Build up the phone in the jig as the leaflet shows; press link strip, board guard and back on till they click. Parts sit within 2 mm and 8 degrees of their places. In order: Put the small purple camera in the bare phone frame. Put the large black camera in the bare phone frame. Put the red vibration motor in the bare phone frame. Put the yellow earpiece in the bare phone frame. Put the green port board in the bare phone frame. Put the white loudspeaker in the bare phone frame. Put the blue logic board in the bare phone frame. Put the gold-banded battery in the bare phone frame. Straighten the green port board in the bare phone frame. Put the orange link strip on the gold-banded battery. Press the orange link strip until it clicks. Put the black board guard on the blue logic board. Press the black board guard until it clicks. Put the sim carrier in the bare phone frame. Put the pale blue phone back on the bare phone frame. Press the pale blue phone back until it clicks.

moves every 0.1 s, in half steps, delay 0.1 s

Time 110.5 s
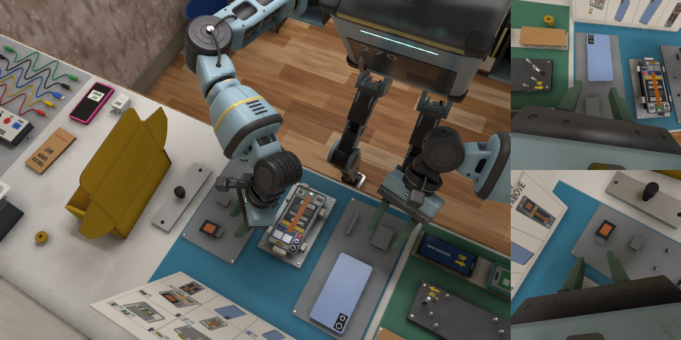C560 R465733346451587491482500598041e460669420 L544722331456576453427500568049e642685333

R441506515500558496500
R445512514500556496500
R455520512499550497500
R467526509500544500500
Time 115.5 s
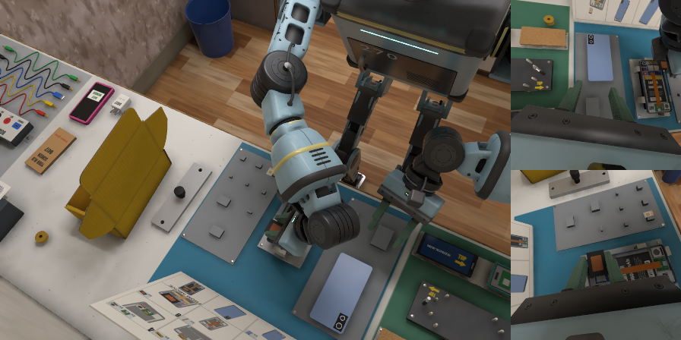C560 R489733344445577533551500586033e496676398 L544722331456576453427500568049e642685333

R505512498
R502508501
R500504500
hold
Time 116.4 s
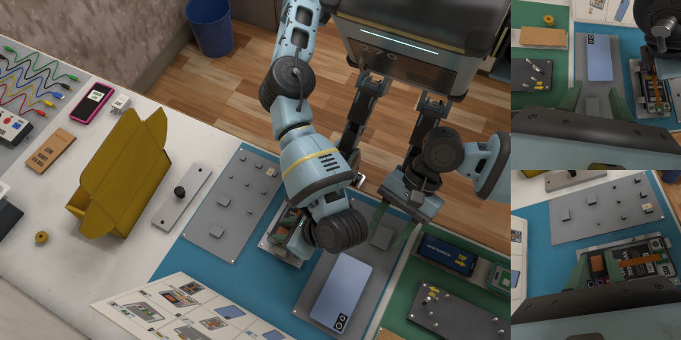C560 R491737343445577533551500586033e499679397 L544722331456576453427500568049e642685333

R501506498
hold
R500502500
hold
hold
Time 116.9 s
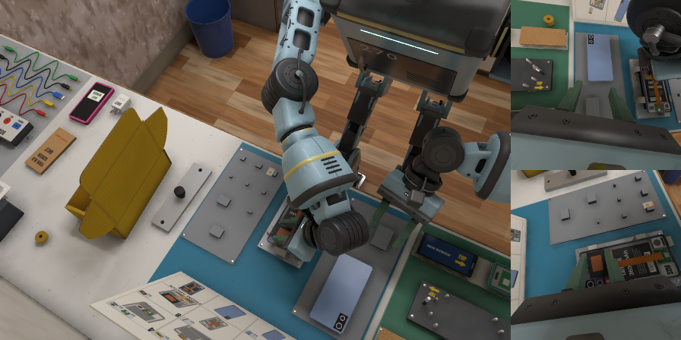C560 R492738343444576533551500586033e501680397 L544722331456576453427500568049e642685333

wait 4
R500500500500500500504
hold
hold
hold
R500492500
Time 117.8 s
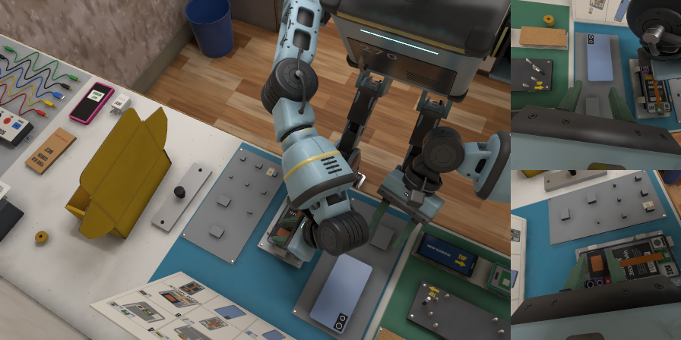C560 R492738343444576533551500586037e501680397 L544722331456576453427500568049e642685333

R500486500500500500470
R500490500
R500496500
hold
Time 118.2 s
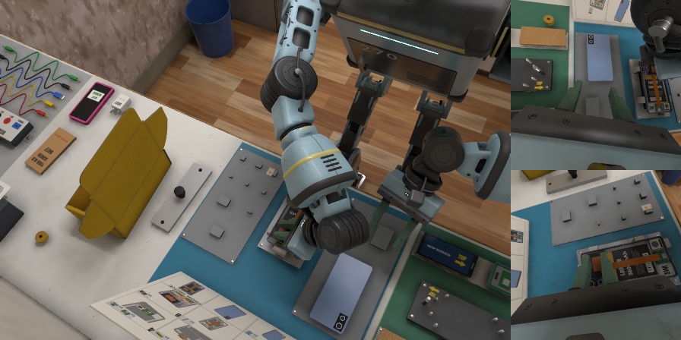C560 R492736343444576533551500586011e500679397 L544722331456576453427500568049e642685333

hold
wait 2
R500504500
R500506500
R500508500
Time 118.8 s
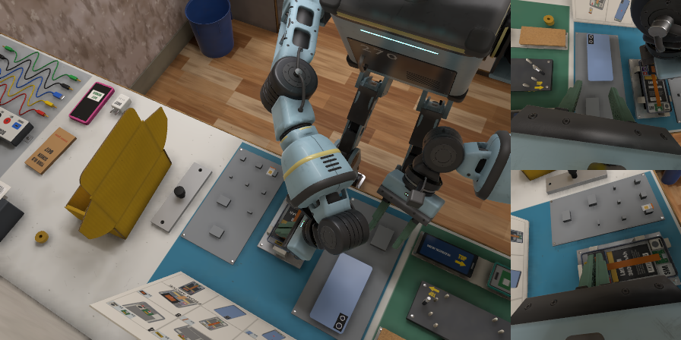C560 R491736343444576533551500586003e500679397 L544722331456576453427500568049e642685333

R500510500
R500512500
R500512500
R500518500
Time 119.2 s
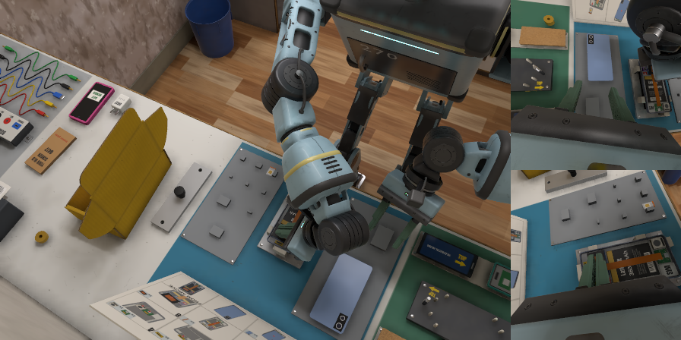C560 R491738343444576533551500586003e501680397 L544722331456576453427500568049e642685333

R500524500
R500528500
R500530500
R500532500500498496500
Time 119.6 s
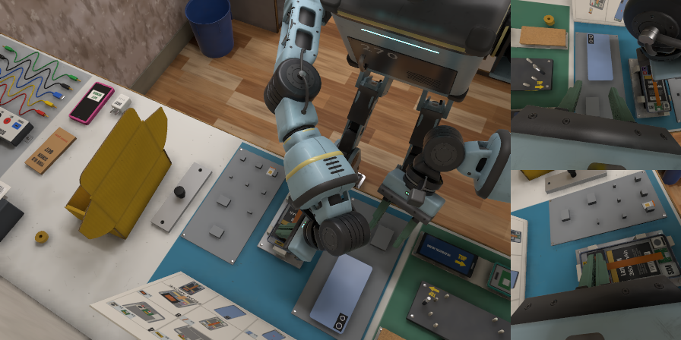C560 R492738343443575533551501586003e502681397 L544722331456576453427500568049e642685333

hold
hold
R500510500
R499492502501500494530
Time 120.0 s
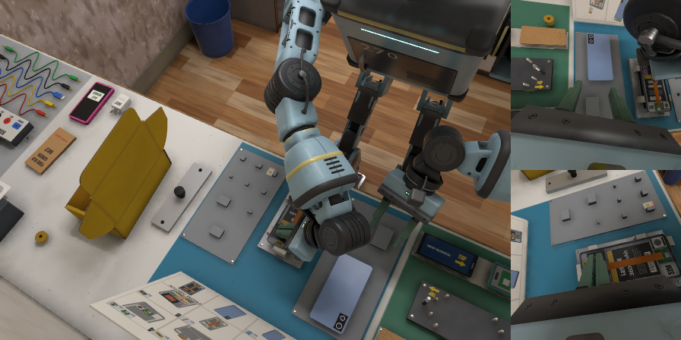C560 R492738343443575533551501586003e502681397 L544722331456576453427500568049e642685333

R498478508500500496500
R498468519
R494474541498498499500e443448520
R489486563497498497500e427432530
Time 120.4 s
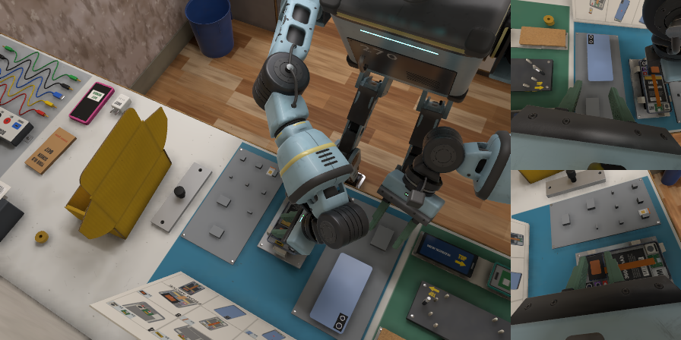C560 R491733346444576533550500586033e496676398 L544722331456576453427500568049e642685333

R486494579e428430537
R487498586500500496500e440432541 Le500498500
R488500589e442444544
R488502589499500497500
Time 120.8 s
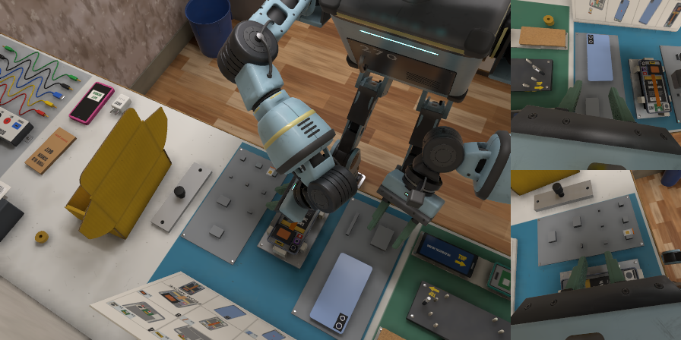C560 R488732364446578531549500587033e481661406 L544722331456576453427500568049e642685333

R486506588499498497500
R485510586500498496500
R489522572
R492536551501500498500
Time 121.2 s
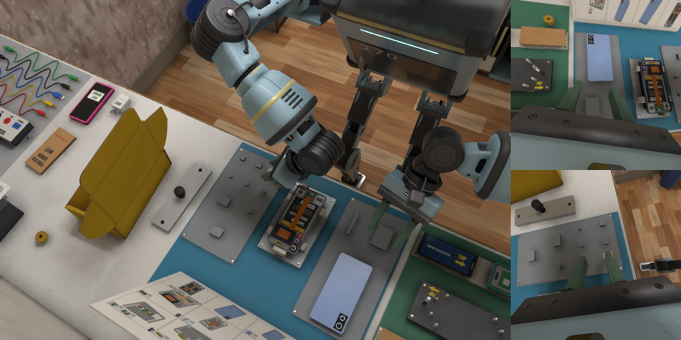C560 R485734383447580529548500588033e469655416 L544722331456576453427500568049e642685333

R496538527501500498500
R499532511e502510495
R499524502e510496493
R500512500e510496493
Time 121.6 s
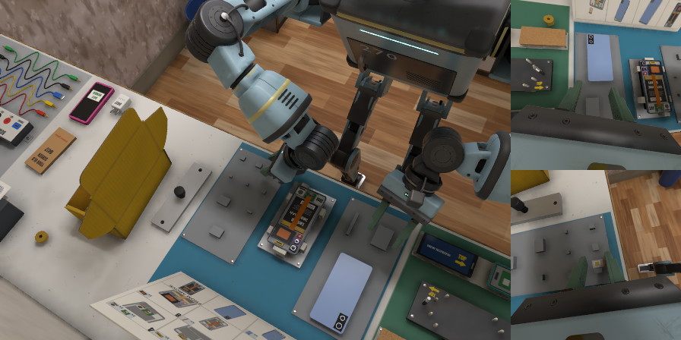C560 R484741388448580530548499588033e465657418 L544722331456576453427500568049e642685333

R500504500e503496499
hold
hold
hold
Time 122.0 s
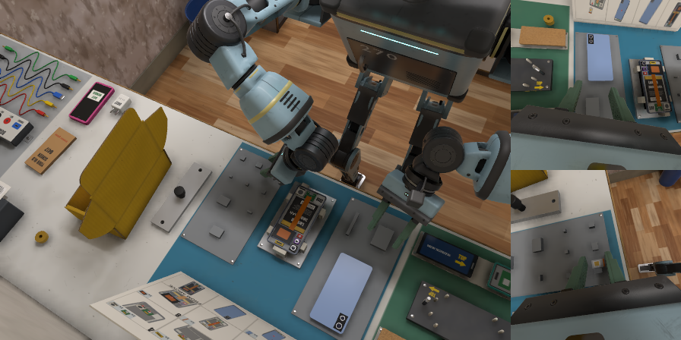C560 R484742388448580530548499588033e467656417 L544722331456576453427500568049e642685333

R500502500
R502508501500502500500e527472490
R502510501500506500500e551446484
R500506500498506499500e541460488
R498510499e516488494
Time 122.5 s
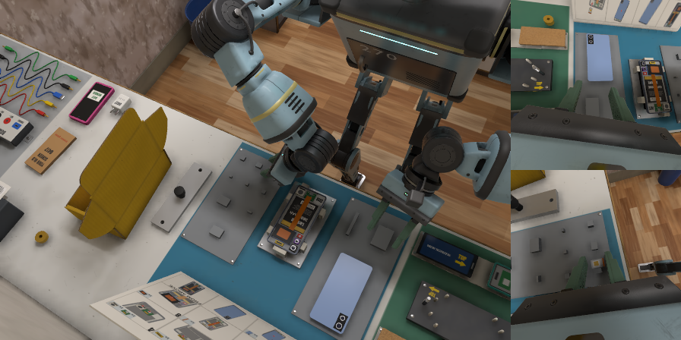C560 R484744388448580531550499587033e472651415 L544722331456576453427500568049e642685333

R497510501e504504495
R499510502
hold
hold
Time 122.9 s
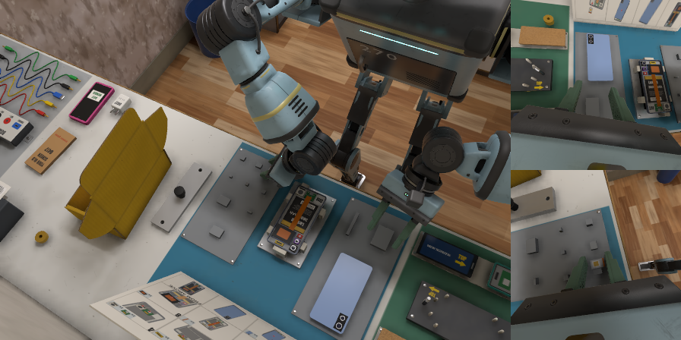C560 R484745388449580531551499586033e474650414 L544722331456576453427500568049e642685333

R500504500500500500500
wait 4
R500506500
hold
hold
R500506500500500500497
hold
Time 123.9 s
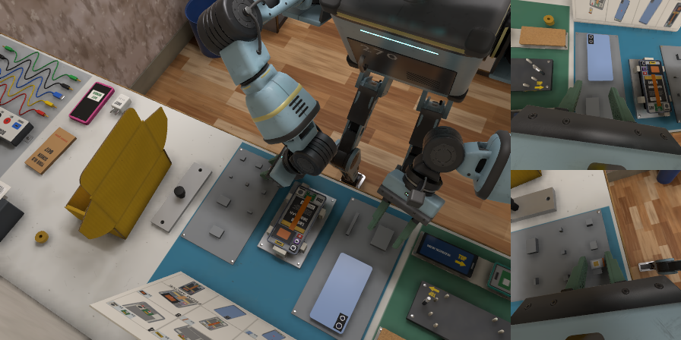C560 R484745388449580531551499586033e474650414 L544722331456576453427500568049e642685333

R500506500500500500497
hold
R500506500498500499497
hold
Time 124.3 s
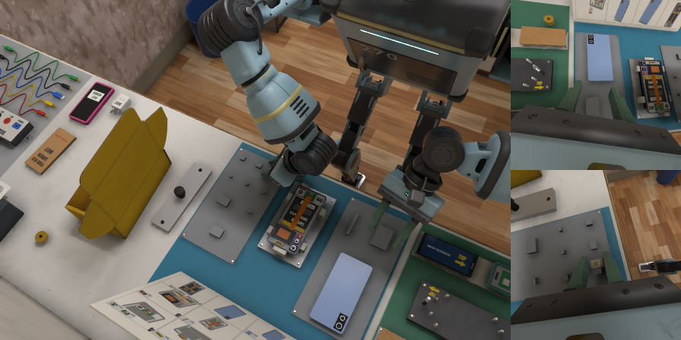C560 R484745388448580531551499586028e475650414 L544722331456576453427500568049e642685333

R499506497498500499497
hold
R498500499500498500500
R496482498500494500500
